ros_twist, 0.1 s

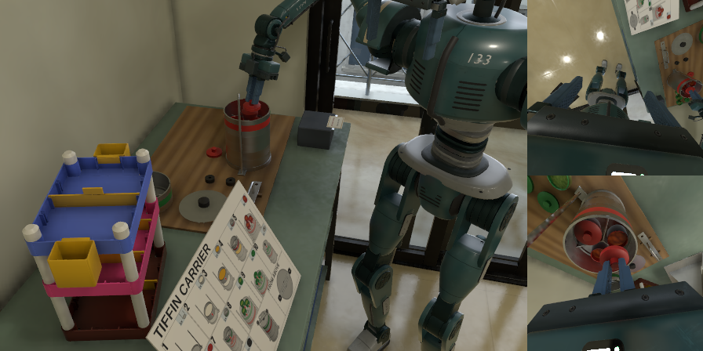R 253 -511 234, 33 2 -94, -12 99 -2, 14. L 352 17 587, 0 0 -100, 0 -100 0, 110. Base. Camera 1080 488 916, -53 -61 -60, -75 66 -1

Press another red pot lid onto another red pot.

right_twist: {linear: {x: -0.005, y: 0.013, z: -0.004}, angular: {x: 0.02, y: -0.03, z: -0.01}}
right_gripper: {position: 0.000}
left_twist: {linear: {x: 0.000, y: 0.000, z: 0.000}, angular: {x: 0.00, y: 0.00, z: 0.00}}
left_gripper: {position: 0.110}
cmd_vel: {linear: {x: 0.000, y: 0.000}, angular: {z: 0.00}}
